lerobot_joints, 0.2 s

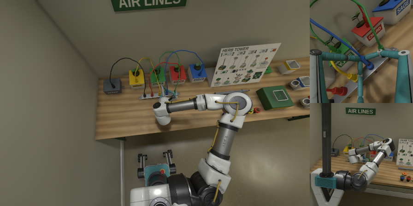R joints 132 31 -120 123 -143 89 91, 721 -152 60, 87 -25 -43, -49 -31 -81, 9, tips 0 -9 165, 13 10 168, -8 0 164. Torso joints 134. Base. Camera 310 -12 852, 36 -4 -93, -12 -99 0
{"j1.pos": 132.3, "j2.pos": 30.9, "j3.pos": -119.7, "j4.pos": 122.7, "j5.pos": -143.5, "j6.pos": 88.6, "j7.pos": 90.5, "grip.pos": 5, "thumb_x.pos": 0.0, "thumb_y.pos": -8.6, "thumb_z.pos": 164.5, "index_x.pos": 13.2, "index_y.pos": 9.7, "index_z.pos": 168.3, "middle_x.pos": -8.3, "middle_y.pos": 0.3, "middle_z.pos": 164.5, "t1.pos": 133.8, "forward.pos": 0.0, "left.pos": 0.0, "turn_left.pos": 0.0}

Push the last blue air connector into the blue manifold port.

{"j1.pos": 131.6, "j2.pos": 31.0, "j3.pos": -119.4, "j4.pos": 123.4, "j5.pos": -144.3, "j6.pos": 89.4, "j7.pos": 92.3, "grip.pos": 0, "thumb_x.pos": 0.0, "thumb_y.pos": -3.6, "thumb_z.pos": 161.5, "index_x.pos": 0.2, "index_y.pos": -0.4, "index_z.pos": 160.6, "middle_x.pos": 0.8, "middle_y.pos": 0.0, "middle_z.pos": 160.5, "t1.pos": 133.8, "forward.pos": 0.0, "left.pos": 0.0, "turn_left.pos": 0.0}
